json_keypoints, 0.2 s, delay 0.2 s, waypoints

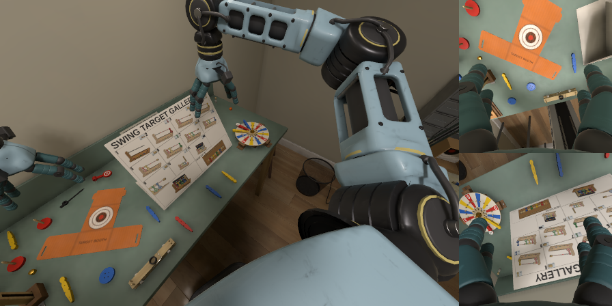R 519 -238 325, 0 0 -100, 0 100 0, 112, tips 19 -66 131, 19 66 131, -19 66 131, -19 -66 131. L 520 229 258, 0 0 -100, 0 -100 0, 112, tips 19 66 131, 19 -66 131, -19 -66 131, -19 66 131. Base. Head -32 50. Camera 121 -45 616, 54 -34 -77, -53 -85 0
{"right": {"points": [518.8, -238.1, 444.6, 518.5, -303.6, 324.4, 518.5, -171.9, 324.8], "thumb": [18.6, -65.8, 131.2], "index": [18.6, 65.7, 131.2], "middle": [-18.6, 65.7, 131.2], "ring": [-18.6, -65.7, 131.2]}, "left": {"points": [520.7, 228.5, 378.4, 520.4, 163.0, 258.2, 520.4, 294.7, 258.6], "thumb": [18.6, 66.1, 131.0], "index": [18.6, -66.1, 131.0], "middle": [-18.6, -66.1, 131.0], "ring": [-18.6, 66.1, 131.0]}, "base": [0.0, 0.0, 0.000], "head": [-0.556, 0.872]}

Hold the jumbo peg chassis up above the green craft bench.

{"right": {"points": [518.2, -236.7, 445.1, 518.1, -302.5, 325.1, 518.1, -170.8, 325.1]}, "left": {"points": [520.2, 229.7, 378.3, 520.1, 163.9, 258.3, 520.1, 295.6, 258.3]}, "base": [-18.1, 100.0, -0.163], "head": [-0.543, 0.874]}
